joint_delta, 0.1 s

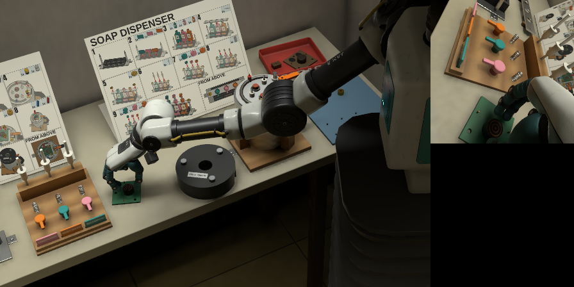R joints 41 2 41 7 -45 -10, 643 -239 835, -1 0 -100, 99 10 -1, 31, tips 15 24 125, 23 69 125, 6 70 125, -10 40 66, -21 39 60. Torso joints 452. Base. Camera 284 967 2150, 7 -71 -70, -100 -3 -7

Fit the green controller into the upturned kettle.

R514498452500535499501t500500500i500500500m500500499r500500500l501500500 B500500500
